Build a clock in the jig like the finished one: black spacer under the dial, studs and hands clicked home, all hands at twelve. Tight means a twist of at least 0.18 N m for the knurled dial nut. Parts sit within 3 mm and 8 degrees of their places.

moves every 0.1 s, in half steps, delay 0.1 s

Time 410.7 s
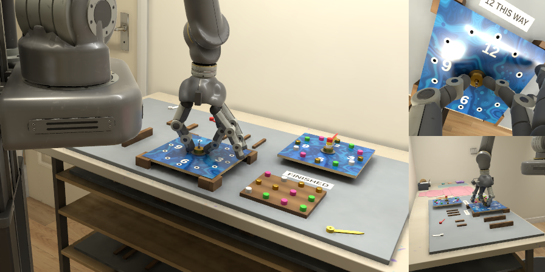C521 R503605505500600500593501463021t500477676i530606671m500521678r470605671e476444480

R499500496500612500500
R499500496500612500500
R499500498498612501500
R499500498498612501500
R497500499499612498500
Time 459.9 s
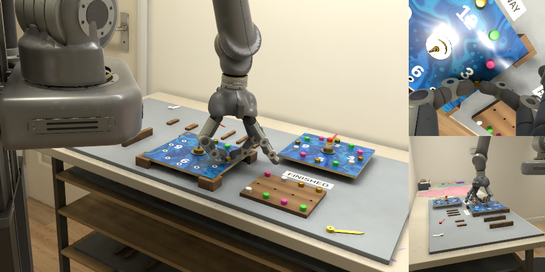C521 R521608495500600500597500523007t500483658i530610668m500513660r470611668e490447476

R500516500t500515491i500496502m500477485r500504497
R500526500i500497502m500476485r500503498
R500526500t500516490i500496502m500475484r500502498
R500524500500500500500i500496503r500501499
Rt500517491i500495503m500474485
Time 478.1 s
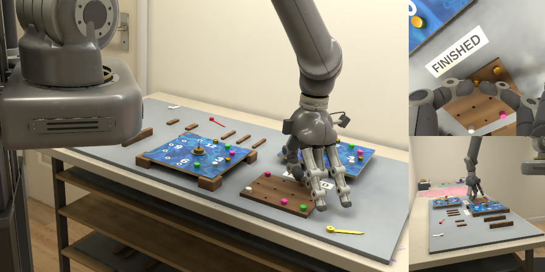C521 R563611476500600500536500407007t500483658i530618662m500513660r470618663e504463482

R466478504i500493505r500498501
R434486510500502500500r500499501
R405488517500504500500t500502499r500498501
R387488521500506500500
R379488521500508500500r500499500
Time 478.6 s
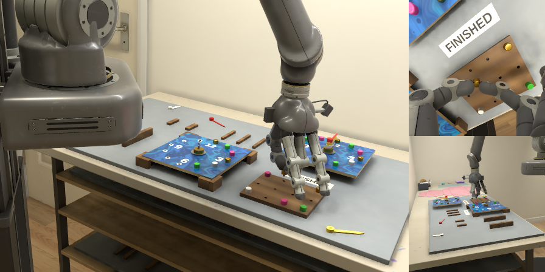C521 R546606479501600500533500406007t500484658i530611667m500513660r470614666e490452481

R376488520501508502500r500497501
R378488519499508503500
R381488521498508501500
R381488521500506500500
R385488519501506502500
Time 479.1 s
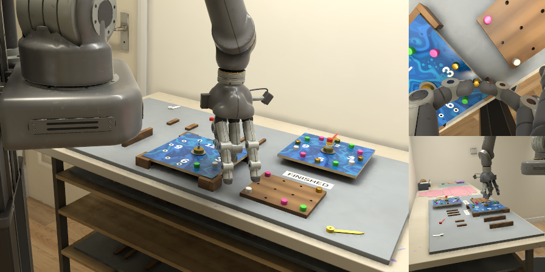C521 R515602484501600500526500404007t500484658i530611667m500513660r470610667e473444480

R404490515
R426494513501502502500
R460500506
R488506502
R503506501
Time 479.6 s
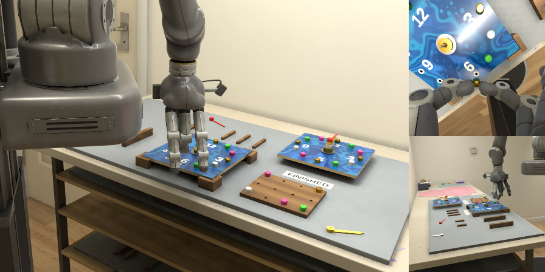C521 R492601487501600500523500403007t500484658i530611667m500513660r470610667e459439477

hold
hold
hold
R501518497
R501534497
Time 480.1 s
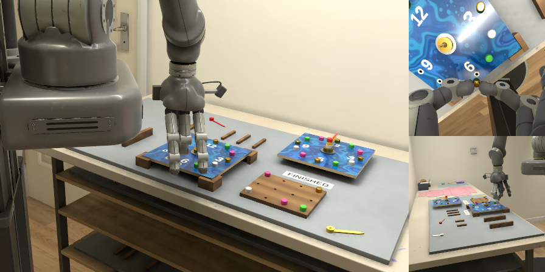C521 R492602488500600500523500403007t500484658i530611667m500513660r470610667e462440478

R502532499e530522522
R500524500e522516516
Re516508505
R500502500
R500500500
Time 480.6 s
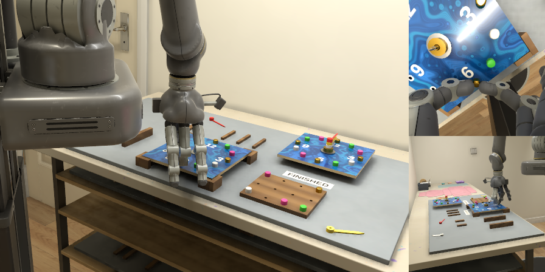C521 R492608487500600500523500403007t500484658i530611667m500513660r470610667e467444482

hold
Rt500504498m500494497r500501500
R500502500t500511494m500484491
R500506500t500518489i500497502m500473482r500497502
R500516500t500522485i500493504m500468476r500493504
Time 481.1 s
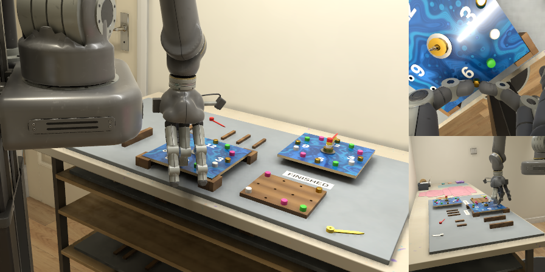C521 R492608487500600500523500403006t500484658i530611667m500513660r470611667e468444482

R500526500i500492505r500492505
R501526497t500521486i500492505r500493504
R501522497i500492504r500493504
Rt500521488m500467479r500492504
Ri500495502
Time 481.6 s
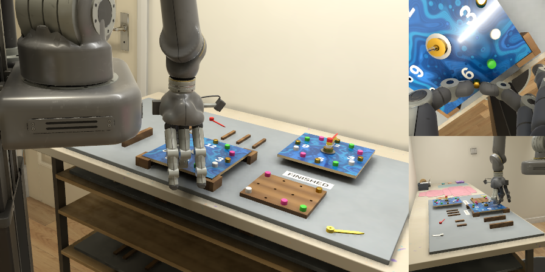C521 R492609487500600501523501403008t500483656i530600674m500514658r470601673e472444481

R500518500t500517492m500474486r500497502
R500510500t500506497i500501500m500490496r500502499
R500500500t500499500i500502499m500500501r500504498
R500490500t500498500m500501500
R500480500
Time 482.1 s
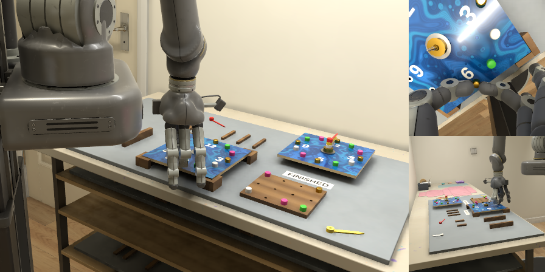C521 R492609487500600501523501403007t500483656i530598675m500513658r470598675e469444482

R500470500t500499500
R503470497t500499501i500512493m500503501r500512493
R526482483t500499501i500516491r500516490
R553498469i500516490m500503501r500516490
R580504456t500499501i500514490m500502501r500513491
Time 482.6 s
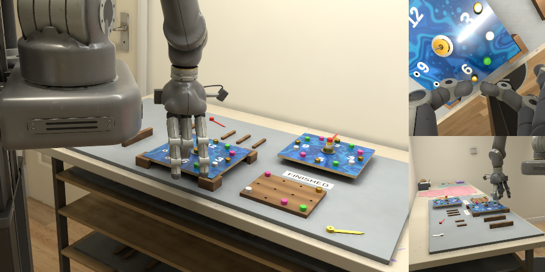C521 R494603486500600500523500403011t500481657i530608669m500516659r470609669e463440478

R594506445t500499501i500511492r500510492
R597506440
R599506442i500504496r500504496
R599506442
R599508442497502499500i500503497
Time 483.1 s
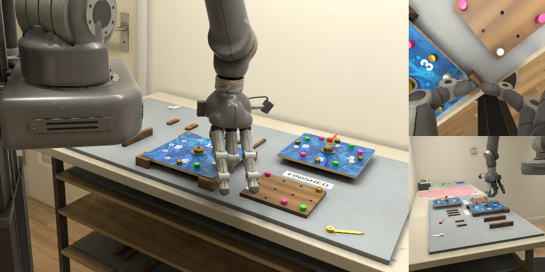C521 R520604471500600501523501403014t500480658i530623659m500517660r470623658e483443475

R599506442
R594506445i500505496
R577504453i500505496
R556504466i500503497
R530506482
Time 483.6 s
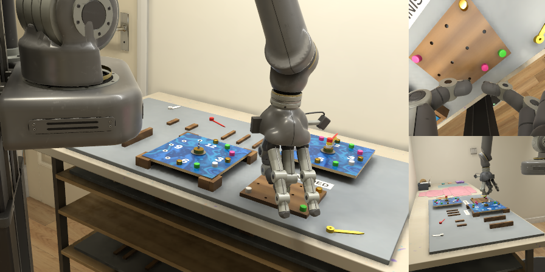C521 R546606456499600500523500403014t500480658i530624658m500518660r470624657e500450471

R509510495
Ri500503497
hold
hold
R501512502502500499500
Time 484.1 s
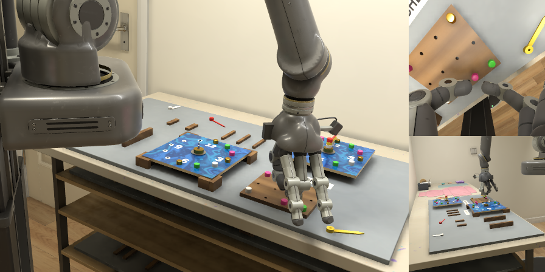C521 R550608454500600500523500403014t500480658i530622659m500518660r470624657e504452470

R502524506
R501526502
R498520501t500504500i500502498m500496500
R500510500t500505500
Rm500496500
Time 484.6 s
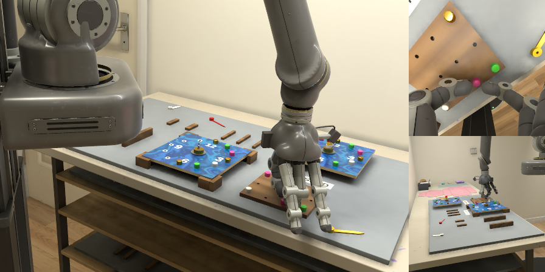C521 R550613455500600500523500403014t500480658i530622659m500517660r470624657e507455470

Rt500504500i500503497m500496500
Rt500499500m500500501
Rt500500499i500502498m500497499r500498502
Ri500499500r500496504
R500494500t500502499i500498501r500495505
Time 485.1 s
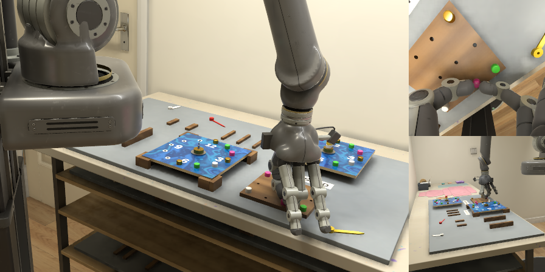C521 R550613455500600500523500403007t500483658i530620661m500514660r470624657e508455470

R500486500i500499501r500493506
R500476500i500501499r500493506
R494470502i500502498m500497499r500496503
R473478515r500497502
R449488533i500497502r500500499
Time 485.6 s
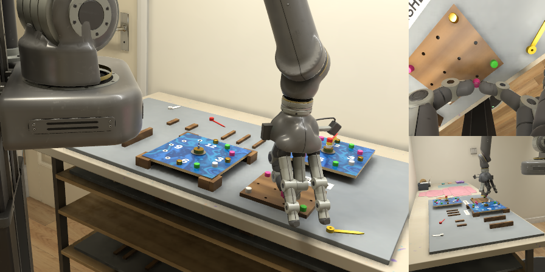C521 R547607456500600501523500403007t500484658i530616664m500513660r470614666e502451470

R429492547i500495503r500503498
R415490556
R405490559i500496503
R403490560
R406490561
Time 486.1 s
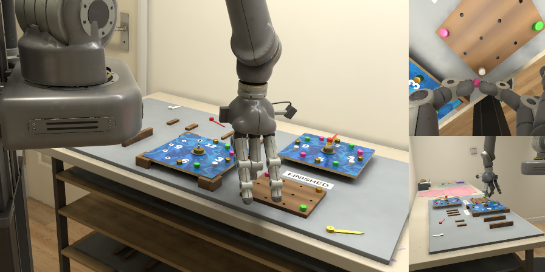C521 R526605469501600500523500403007t500484658i530611667m500513660r470615665e489445474

R408490560
R405490559
R405490559
R408488560
R411490557
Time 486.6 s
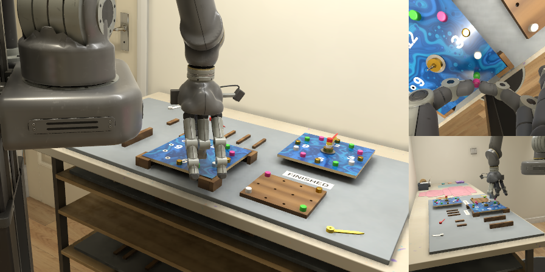C521 R500602486501600500522500403007t500484658i530610668m500513660r470616665e467441478

R426492546
R446494534
R472500519
R492506507
R500506500
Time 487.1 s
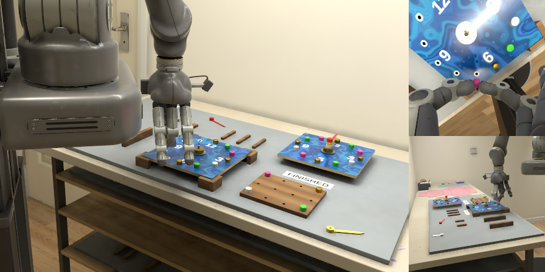C521 R485601496501600500523500403007t500484658i530610668m500513660r470616665e450440479

hold
hold
hold
R502518499
R504534499
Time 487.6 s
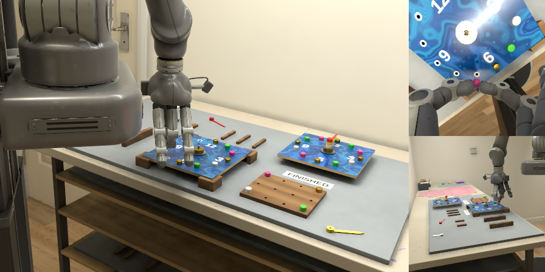C521 R485602496500600500523500403007t500484658i530610668m500513660r470616665e451440480

R504534501
R502524499
R497512499
hold
hold
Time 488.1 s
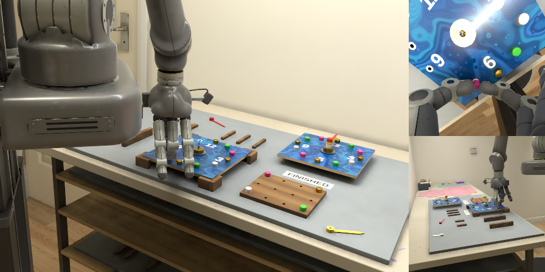C521 R485608495500600500523500403008t500484658i530610668m500514660r470616665e458444485

R501496502
R501488502
R498490501
R496496499
R497504499
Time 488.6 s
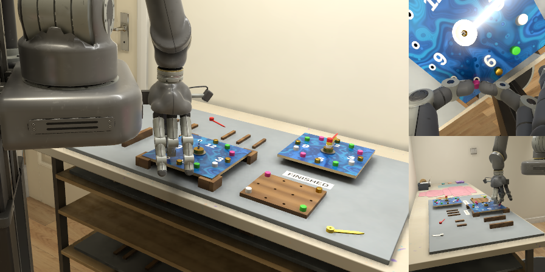C521 R485606495500600500523500403007t500484658i530610668m500513660r470616665e456443484

R500508500
R502508499
R500506500
R498506501
hold
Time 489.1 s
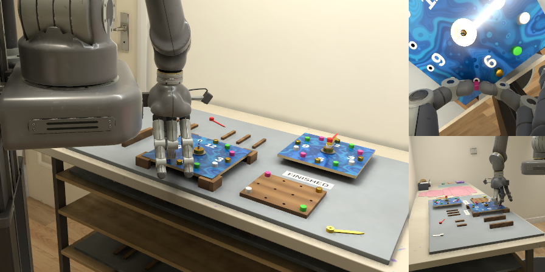C521 R485608495500600500523500403007t500483658i530610668m500514660r470616665e458444485

R500502500
hold
Rt500504498i500501499m500494498
R500504500t500509495m500487493
R500508500i500500499m500486493
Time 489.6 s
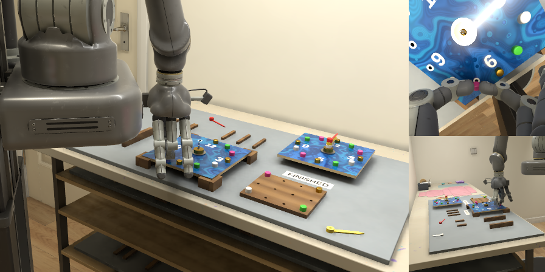C521 R484608495500600500523500403007t500483658i530611668m500513660r470616665e458444485

R502516499t500510494i500499500m500486492e516512512
R502524499i500499501m500485492e528516514
R500518500t500511494i500499501m500484491e521512508
Rr500500499e509506503
hold
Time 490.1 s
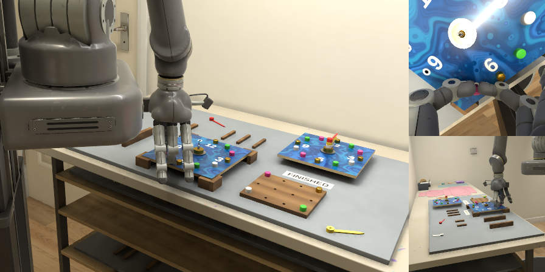C521 R485611495500600501523500403003t500486655i530610668m500512657r470616665e462446486

hold
R496502499t500507498i500499501m500488495r500503498
R496498499t500502499i500499500m500495498r500503498
Rt500499500i500501500m500500499
Rt500498499i500501499m500502499
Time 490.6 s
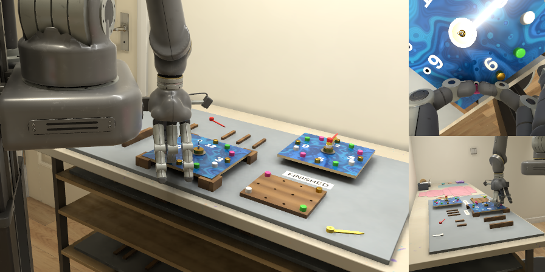C521 R485611495500600500523500403004t500486656i530608669m500512658r470613667e461446486

R498500501t500497500m500503500
Rt500496500m500504500
Rt500492502i500507495m500507501r500505496
Rt500494502i500511492m500506502r500507494
Ri500511492r500506495
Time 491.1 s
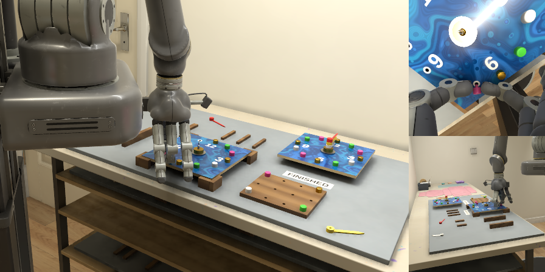C521 R485611495500600500523500403018t500479656i530615665m500519659r470616665e461446486

Ri500509493r500505496
R500494500r500505496
R501470502t500499501m500502501r500505496
R500454500i500502498r500505495
R497468499r500504496
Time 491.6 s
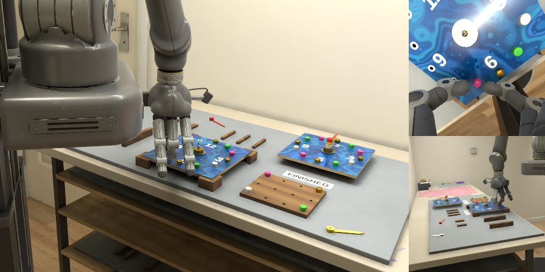C521 R485606496500600501523501403021t500477657i530623658m500521660r470621660e457444484

Rr500504496
hold
hold
R499510498t500505500m500495500r500504496
R502520499
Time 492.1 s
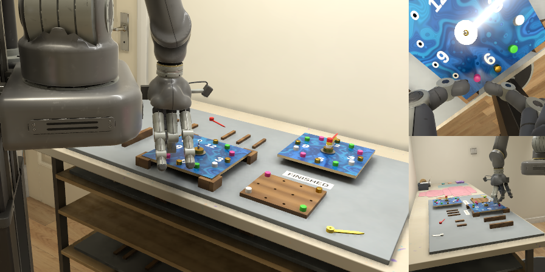C521 R484604495500600500523500403022t500476658i530624657m500522660r470621660e453442482

R504514499m500495500
R501506497t500504500m500495500
R499508498m500495500
R500516500t500503500m500495500
R501520502t500504500m500495500
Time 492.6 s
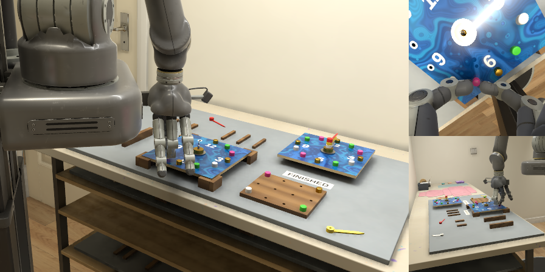C521 R485608495500600500523500403008t500483658i530624657m500513660r470620661e458445485

R500520500t500501500m500498500
R497514499t500502498i500498502m500495497r500503497
Ri500496504m500493497r500502498
R498506501t500503498i500495504m500493497r500501499
Rt500504498i500494505m500493497
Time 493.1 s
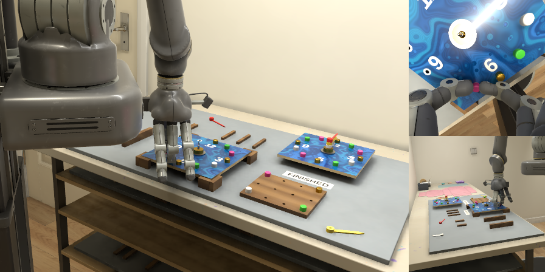C521 R485611495500600500523500403008t500482657i530622659m500513659r470618662e461446486

Ri500495504m500492497r500502499
R498508501t500505499i500496503
R498510501i500496503m500491497r500501499
R498510501
Rt500506498i500497502m500489496r500497502
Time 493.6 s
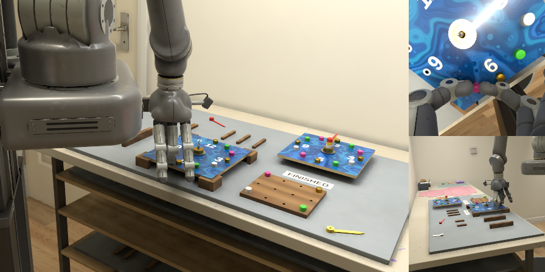C521 R485611495500600501523500403008t500482656i530615665m500513658r470619662e462446486

hold
Rt500507498i500498502m500488495r500496503
Rt500507498i500498501m500487495r500495503
R498512501
R498516501t500508497i500498501m500486494r500496503
hold
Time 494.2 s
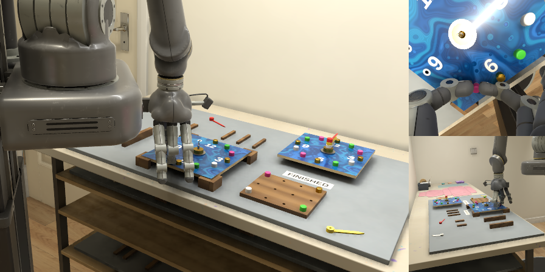C521 R485611495500600501523501403007t500483655i530611667m500513657r470612667e463446486

Rt500509497i500498501m500485494r500498501
hold
Rt500510497i500498502m500484493r500498501
hold
R498518501i500498501m500482493r500498501
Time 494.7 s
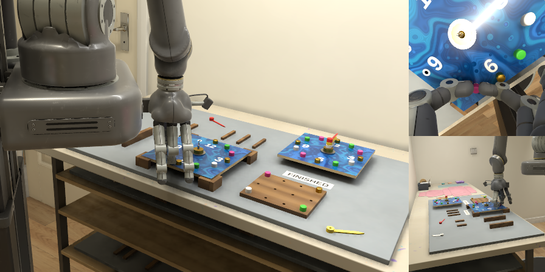C521 R485611495500600501523501403007t500483655i530610668m500513657r470609668e463446486

R498520501
Rt500511497i500498501m500481492r500498501
hold
Rt500512496i500498501m500480491r500498501
hold
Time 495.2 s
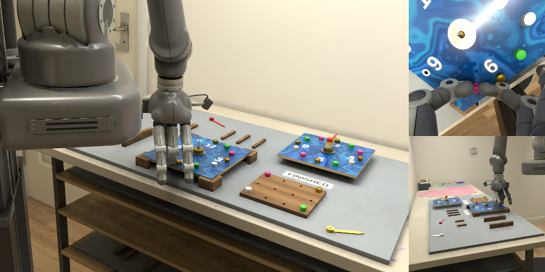C521 R485611495500600501523501403006t500483654i530607670m500513656r470607670e463446486

Rt500509497m500484493
R498510501t500503499i500501500m500494498r500501500
R498502501t500499501i500502499m500500501
R496498501t500498500m500502500
R498494501t500498500
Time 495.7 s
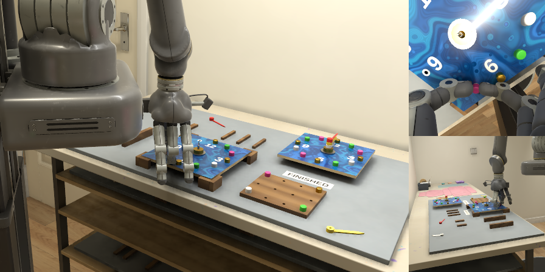C521 R485611495500600500523500403009t500482654i530607670m500514657r470607670e462446486

R498478501
R499464503
R498474501
hold
hold
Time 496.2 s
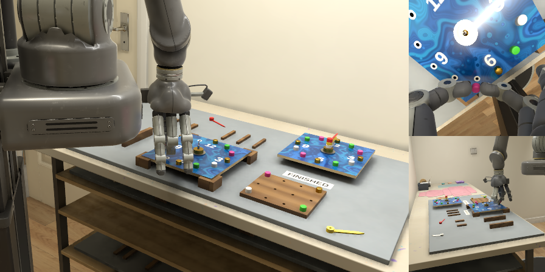C521 R485606495500600501523500403012t500480654i530607670m500515656r470607670e455443483

hold
hold
R500502500t500500503i500516489m500502503r500516488
R502506499i500511493r500511492
R502510499i500505497m500501502r500506496
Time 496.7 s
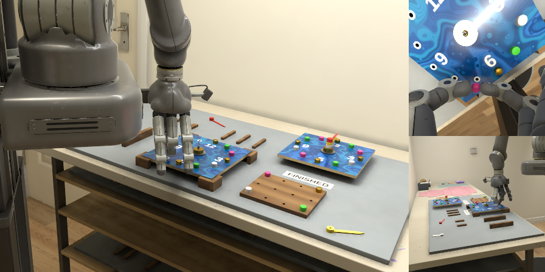C521 R485606496500600500523500403013t500480656i530615665m500516658r470614665e455443483

R500512500t500502501i500498501m500499500r500497503
R500510500i500497502r500495504
R500508500t500505501i500508493m500496501r500508493
hold
Rt500504500i500508493m500496501
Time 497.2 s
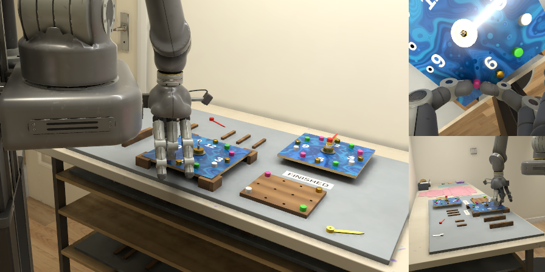C521 R485609495500600500523500403009t500483658i530619662m500514659r470618662e458445485

Rt500500499m500499500r500504497
R500500500t500502498i500499501m500496497r500499502
R500498500t500503498i500497503m500494497r500496503
R500496500i500496504m500495498r500495504
Ri500495504m500494498r500498502
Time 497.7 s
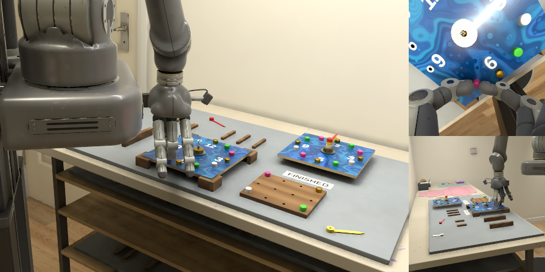C521 R485608495500600500523500403007t500483658i530622659m500513660r470621661e458445485

R500502500t500504498i500495504m500494497r500502498
R500508500t500505498m500493496r500503497
R500516500i500497502m500492496
R500522500
R498522501t500506498i500497502m500490496r500504497
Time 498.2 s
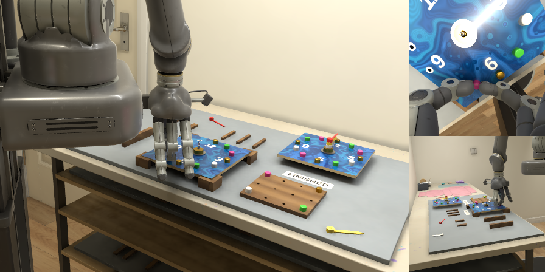C521 R485609495500600501523501403007t500484657i530616664m500514659r470615665e459445485

R497520499
Rt500506499m500488496r500504497
Rt500507499i500498502m500487496r500501499
Rt500506499m500488496
R497510499t500503500i500499500m500494499
R497502499t500499500i500501499m500500501
